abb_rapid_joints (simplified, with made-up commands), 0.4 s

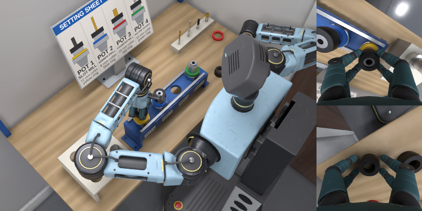R joints 97 123 -118 136 71 -78 -42, 237 -426 18, 0 0 -100, 54 84 0, 50, tips 19 -33 131, 19 33 131, -19 33 131, -19 -33 131. L joints 96 43 -85 124 -81 95 -167, 365 107 178, 0 0 -100, -37 93 0, 30, tips 19 22 131, 19 -23 131, -19 -24 131, -19 23 131. Torso joints 632. Base. Camera -91 585 1301, 32 -41 -86, -78 -62 0
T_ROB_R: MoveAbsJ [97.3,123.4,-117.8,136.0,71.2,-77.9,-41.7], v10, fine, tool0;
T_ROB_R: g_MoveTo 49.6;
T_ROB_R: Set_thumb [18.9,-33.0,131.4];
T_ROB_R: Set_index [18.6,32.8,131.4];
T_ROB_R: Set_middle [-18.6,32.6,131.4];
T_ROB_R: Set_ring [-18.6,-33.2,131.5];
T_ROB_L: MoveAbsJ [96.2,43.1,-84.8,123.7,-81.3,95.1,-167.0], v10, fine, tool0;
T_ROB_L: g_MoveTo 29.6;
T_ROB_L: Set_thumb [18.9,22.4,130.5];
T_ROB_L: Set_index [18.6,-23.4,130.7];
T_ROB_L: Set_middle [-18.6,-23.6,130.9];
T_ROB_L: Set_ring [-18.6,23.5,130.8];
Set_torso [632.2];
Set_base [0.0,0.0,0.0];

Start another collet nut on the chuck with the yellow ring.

T_ROB_R: MoveAbsJ [97.3,123.1,-117.8,135.9,71.4,-77.9,-42.1], v10, fine, tool0;
T_ROB_R: g_MoveTo 31.9;
T_ROB_R: Set_thumb [18.9,-23.4,131.4];
T_ROB_R: Set_index [18.6,23.5,131.4];
T_ROB_R: Set_middle [-18.6,23.2,131.5];
T_ROB_R: Set_ring [-18.6,-23.8,131.5];
T_ROB_L: MoveAbsJ [96.9,42.9,-85.6,123.4,-81.0,94.8,-139.8], v10, fine, tool0;
T_ROB_L: g_MoveTo 44.9;
T_ROB_L: Set_thumb [19.0,31.9,130.7];
T_ROB_L: Set_index [18.6,-32.6,131.0];
T_ROB_L: Set_middle [-18.6,-32.2,131.3];
T_ROB_L: Set_ring [-18.6,32.0,131.0];
Set_base [0.1,-0.1,0.0];
